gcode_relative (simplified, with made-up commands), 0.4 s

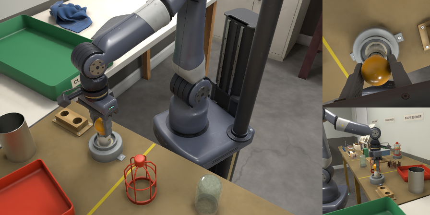R 402 24 100, -1 -1 -100, 26 -97 0, 41. Camera 605 620 705, -43 -62 -66, -83 56 0

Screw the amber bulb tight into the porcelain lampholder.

G91 G1 X0.0 Y0.0 Z0.0 A0.2 B0.0 C0.2 S55.9
